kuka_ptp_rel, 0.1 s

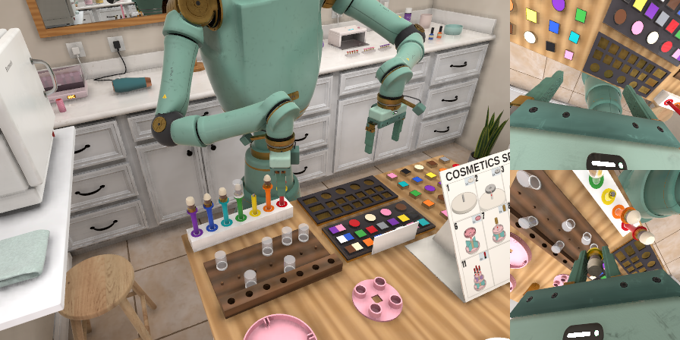R joints 23 33 -37 113 90 -135 44, 366 -211 171, 1 0 -100, -78 62 -1, 27. L joints 52 39 -75 108 92 -107 100, 377 162 171, -1 -1 -100, 0 -100 1, 110. Torso joints 482. Base. Camera 951 -650 713, -71 44 -55, 56 83 -6

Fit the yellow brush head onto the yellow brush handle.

R: PTP_REL {A1 -2.58, A2 2.49, A3 0.99, A4 4.22, A5 1.03, A6 -0.33, A7 1.74}
R: GRIP(0.0)
L: PTP_REL {A1 -0.05, A2 0.00, A3 0.00, A4 -0.04, A5 -0.06, A6 0.05, A7 -0.05}
